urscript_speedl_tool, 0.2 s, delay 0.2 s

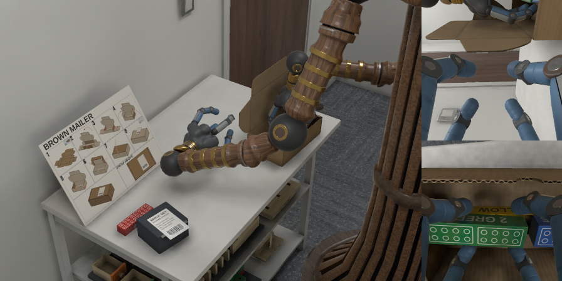R 282 1396 1926, -2 100 2, -99 -2 -10, 78, tips 0 -49 179, 49 0 179, 0 48 179, -48 0 179. L 26 1285 1803, 56 3 83, 57 71 -41, 64, tips 0 42 179, 42 0 179, 0 -41 178, -42 0 179. Base. Camera 1445, -1 60 80, 100 1 0

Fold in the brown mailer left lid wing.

speedl(in_tool([0.002, -0.001, 0.045, 0.03, 0.01, 0.00]), a=5) # right
rq_move(154) # right
set_thumb([0.000, 0.000, 0.000]) # right
set_index([0.000, 0.000, 0.000]) # right
set_middle([0.000, 0.000, 0.000]) # right
set_ring([0.000, 0.000, 0.000]) # right
speedl(in_tool([-0.003, -0.005, 0.106, 0.00, 0.00, 0.00]), a=5) # left
rq_move(172) # left
set_thumb([0.000, 0.000, 0.000]) # left
set_index([0.000, 0.000, 0.000]) # left
set_middle([0.000, 0.000, 0.000]) # left
set_ring([0.000, 0.000, 0.000]) # left
set_base([0.000, 0.000, 0.00])
